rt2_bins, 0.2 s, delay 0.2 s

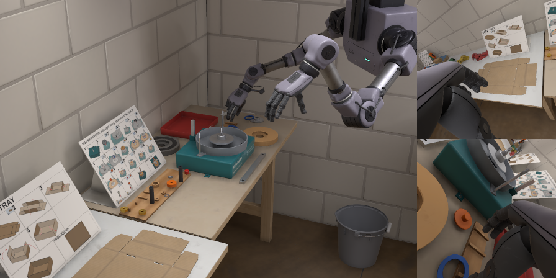R 409 -567 91, 23 -19 -95, 72 69 4, 69, tips 15 5 125, 24 88 125, 5 89 126, -11 40 66, -27 38 60. L 593 425 527, 0 0 -100, -100 0 0, 96, tips 15 12 123, 26 -105 124, 5 -106 125, -16 -106 122, -40 -102 103. Base. Camera 1286 1890 1202, -26 -86 -43, -96 29 -1

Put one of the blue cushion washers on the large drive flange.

0 127 126 125 127 127 128 73 128 128 128 128 128 128 128 128 128 128 128 128 128 128 128 128 128 128 128 128 128 0 128 128 128 128 128 128 128 128 128 128 128 128 128 128 128 128 128 128
